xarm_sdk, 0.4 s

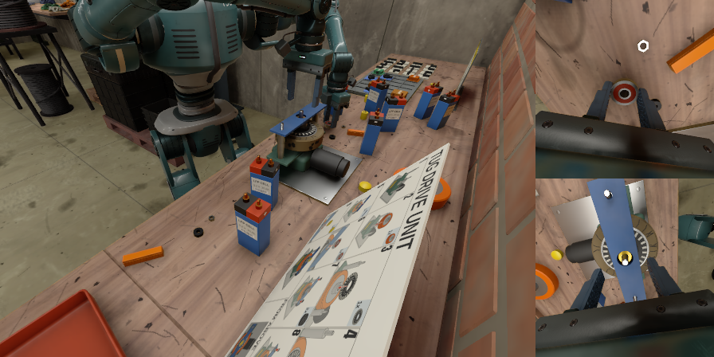R 332 154 1063, 0 0 -100, -96 -29 0, 64. L 248 392 891, 0 0 -100, 98 -22 0, 38. Base. Camera 789 -303 1315, -62 46 -64, 59 80 1
right.set_servo_cartesian([331.6, 153.8, 1062.8, 179.8, 0.2, -73.0])
right.set_gripper_position(498)
left.set_servo_cartesian([248.0, 392.0, 891.1, 179.8, 0.3, 77.3])
left.set_gripper_position(291)
base.move(0.0, 0.0, 0.0)

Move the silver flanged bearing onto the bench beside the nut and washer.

right.set_servo_cartesian([330.9, 154.3, 1062.7, 179.9, 0.3, -72.8])
left.set_servo_cartesian([248.5, 391.5, 877.1, 179.7, 0.2, 77.6])
left.set_gripper_position(8)
